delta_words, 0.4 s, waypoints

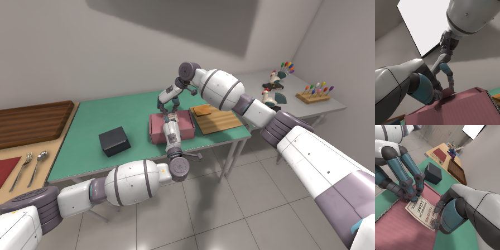R -100 515 610, -1 99 14, -98 2 -19, 19, tips 21 38 153, 30 78 155, 6 78 155. L -81 510 509, -18 42 89, 25 89 -37, 0, tips 22 -47 153, 30 -64 155, 6 -65 155. Base. Head -8 46. Camera 635, 0 72 70, 100 0 0

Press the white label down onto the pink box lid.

R down 8 tipaway 0t500500500i500499500m500500499 L tipaway 0 open 1t500495499i500502500m500501499 B500500500 E500500
